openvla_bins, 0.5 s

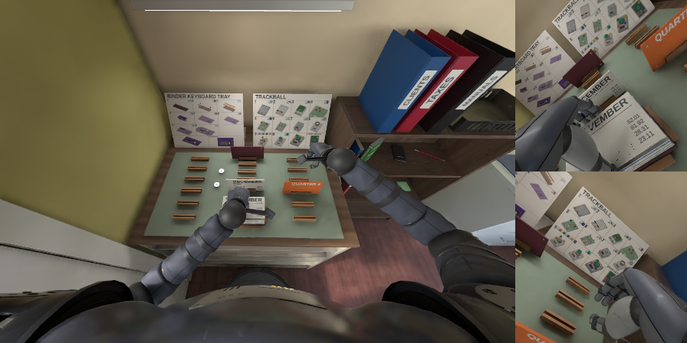R 216 -38 693, 0 44 90, 1 -90 44, 20, tips 15 29 124, 21 64 125, 4 65 125, -12 65 122, -28 67 109. L -53 137 678, -4 55 83, -5 83 -55, 88, tips 15 11 123, 21 -92 125, 4 -93 125, -12 -92 122, -27 -88 109. Base. Head 0 54. Camera 716, 0 -58 -81

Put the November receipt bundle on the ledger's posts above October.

128 128 128 128 128 128 55 128 128 128 128 128 128 128 128 128 128 128 128 128 128 128 128 131 132 128 128 128 194 128 128 128 128 128 128 128 128 128 128 128 128 128 128 128 128 128 128 128 128
